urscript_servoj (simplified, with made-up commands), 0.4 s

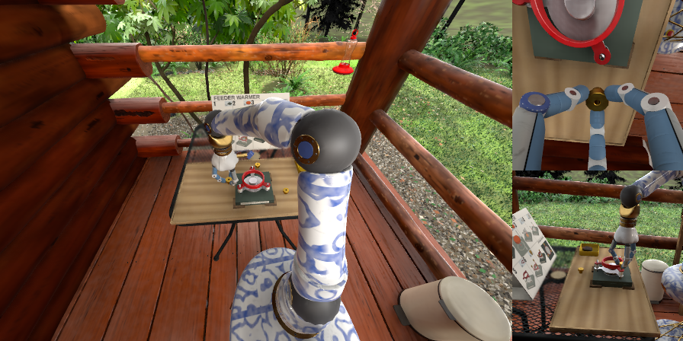R joints 9 20 39 100 -14 64 -117, 467 164 865, 2 0 -100, -87 49 -2, 21, tips 0 -20 146, 16 8 146, -16 9 146. Torso joints 353. Camera 19 137 1378, 67 -12 -73, -18 -98 0
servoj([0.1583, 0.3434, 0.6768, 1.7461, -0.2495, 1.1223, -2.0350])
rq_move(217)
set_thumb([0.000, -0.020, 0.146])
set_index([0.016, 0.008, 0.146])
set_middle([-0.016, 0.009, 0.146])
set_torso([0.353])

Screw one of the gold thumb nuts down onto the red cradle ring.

servoj([0.3565, 0.3154, 0.8136, 1.7899, -0.2655, 1.1375, -2.8257])
rq_move(244)
set_thumb([0.000, -0.012, 0.142])
set_index([0.006, 0.003, 0.140])
set_middle([-0.006, 0.003, 0.140])
